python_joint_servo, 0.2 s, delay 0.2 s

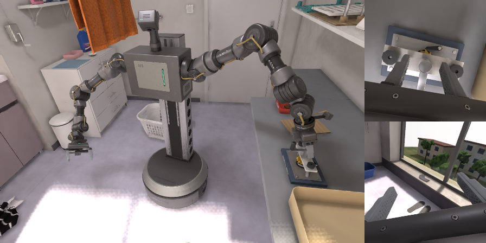R joints 35 56 -87 80 30 35 -142, 538 -302 707, 60 80 -7, 74 -52 41, 110. L joints -25 129 -37 83 -35 25 24, 309 815 921, -8 31 -95, 97 24 0, 55. Torso joints 632. Base. Camera 1077 644 1514, -74 -37 -56, -41 91 -7
right.servo_j([0.605, 0.983, -1.513, 1.395, 0.524, 0.612, -2.475])
right.gripper.move(0.110)
left.servo_j([-0.437, 2.260, -0.640, 1.442, -0.603, 0.437, 0.415])
left.gripper.move(0.055)
torso.move(0.632)
base.move(0.000, 0.000, 0.000)

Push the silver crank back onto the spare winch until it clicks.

right.servo_j([0.604, 0.984, -1.513, 1.394, 0.526, 0.614, -2.474])
left.servo_j([-0.210, 2.394, -0.787, 1.701, -0.525, 0.250, 0.316])
